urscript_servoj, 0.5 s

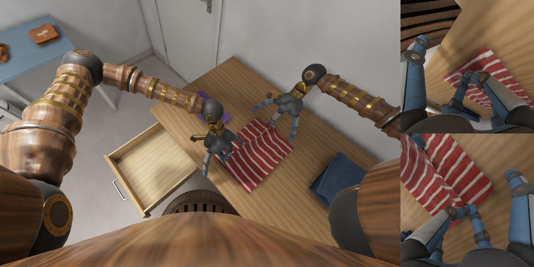R joints 73 70 -104 101 88 -84 79, 541 -369 836, -24 28 -93, 60 -71 -36, 0, tips 0 0 176, 115 0 177, 11 6 181, -116 0 177. L joints 20 77 -115 119 79 -58 -40, 356 -110 837, -28 -24 -93, 71 60 -37, 0, tips 0 5 179, 116 0 177, -4 -7 183, -116 0 177. Torso joints 368. Base. Head 0 63. Camera 100 -3 1592, 45 0 -89, 0 -100 0
servoj([1.2770, 1.2214, -1.8136, 1.7627, 1.5427, -1.4743, 1.3796]) # right
rq_move(255) # right
set_thumb([0.000, 0.000, 0.176]) # right
set_index([0.115, 0.000, 0.177]) # right
set_middle([0.011, 0.006, 0.181]) # right
set_ring([-0.116, 0.000, 0.177]) # right
servoj([0.3413, 1.3361, -2.0154, 2.0690, 1.3808, -1.0069, -0.6955]) # left
rq_move(255) # left
set_thumb([0.000, 0.005, 0.179]) # left
set_index([0.116, 0.000, 0.177]) # left
set_middle([-0.004, -0.007, 0.183]) # left
set_ring([-0.116, 0.000, 0.177]) # left
set_torso([0.368])
set_base([0.000, 0.000, 0.0000])
set_head([0.0017, 1.0997])

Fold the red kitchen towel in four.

servoj([1.2292, 1.1954, -1.8150, 1.7046, 1.5327, -1.4622, 1.3751]) # right
set_thumb([0.000, 0.030, 0.150]) # right
set_index([0.116, 0.000, 0.177]) # right
set_middle([0.000, -0.052, 0.130]) # right
servoj([0.3853, 1.3149, -2.0420, 2.0218, 1.4195, -0.9687, -0.8015]) # left
set_thumb([0.000, -0.032, 0.149]) # left
set_middle([0.000, 0.051, 0.131]) # left
set_torso([0.369])
set_base([0.000, 0.000, 0.0002])
set_head([0.0040, 1.0993])
